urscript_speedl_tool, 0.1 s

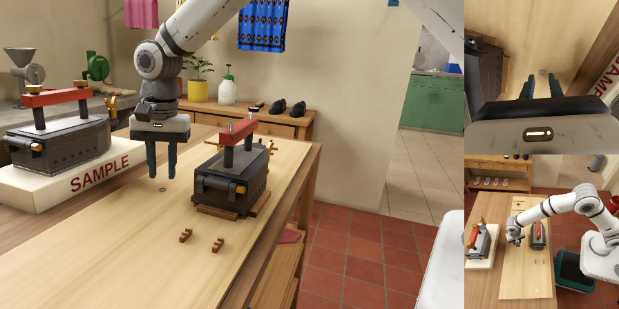R -132 264 598, 0 100 0, -100 0 2, 29. Camera 1139, 2 34 94, 100 -5 0

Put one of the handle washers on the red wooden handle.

speedl(in_tool([-0.001, 0.002, 0.054, 0.00, 0.00, 0.00]), a=5)
rq_move(189)
